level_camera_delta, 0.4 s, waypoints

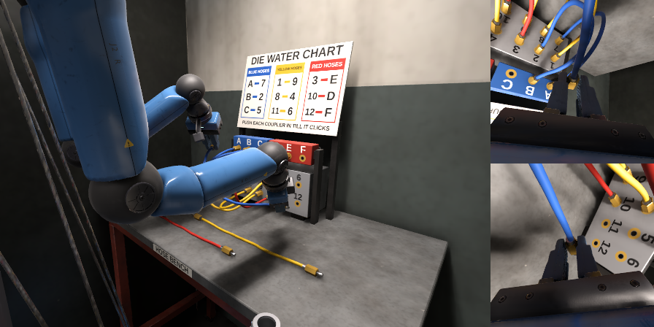R 103 289 729, 19 75 63, -5 -63 77, 18. L -106 134 859, 16 75 64, -98 3 21, 18. Base. Camera 384, 0 22 97, 100 -1 0

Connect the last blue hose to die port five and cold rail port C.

R506478546533461497482 L580507514499541502482 B500500500
